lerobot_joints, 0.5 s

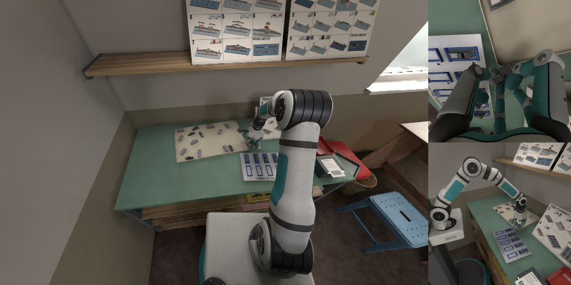R joints 6 38 97 0 46 49, 622 -54 68, 0 0 -100, 58 -81 0, 18, tips 0 -19 148, 25 -8 108, 7 13 147, -8 13 146, -25 -9 108. Torso joints 652. Base. Camera 20 188 794, 64 1 -77, 1 -100 0
{"j1.pos": 5.6, "j2.pos": 37.6, "j3.pos": 96.6, "j4.pos": 0.2, "j5.pos": 45.6, "j6.pos": 48.6, "grip.pos": 11, "thumb_x.pos": 0.0, "thumb_y.pos": -19.4, "thumb_z.pos": 147.5, "index_x.pos": 25.3, "index_y.pos": -8.1, "index_z.pos": 108.2, "middle_x.pos": 7.5, "middle_y.pos": 13.4, "middle_z.pos": 147.1, "ring_x.pos": -8.0, "ring_y.pos": 13.3, "ring_z.pos": 145.9, "little_x.pos": -25.4, "little_y.pos": -8.7, "little_z.pos": 108.3, "t1.pos": 652.1, "forward.pos": 0.0, "left.pos": 0.0, "turn_left.pos": 0.0}

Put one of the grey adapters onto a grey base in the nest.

{"j1.pos": 11.8, "j2.pos": 36.3, "j3.pos": 99.0, "j4.pos": 0.4, "j5.pos": 44.8, "j6.pos": -2.7, "grip.pos": 1, "thumb_x.pos": 0.0, "thumb_y.pos": -9.1, "thumb_z.pos": 142.4, "index_x.pos": 25.4, "index_y.pos": -8.1, "index_z.pos": 108.1, "middle_x.pos": 4.8, "middle_y.pos": 6.4, "middle_z.pos": 144.2, "ring_x.pos": -6.5, "ring_y.pos": 6.2, "ring_z.pos": 142.4, "little_x.pos": -25.6, "little_y.pos": -8.5, "little_z.pos": 109.0, "t1.pos": 652.1, "forward.pos": 0.0, "left.pos": -0.1, "turn_left.pos": 0.0}
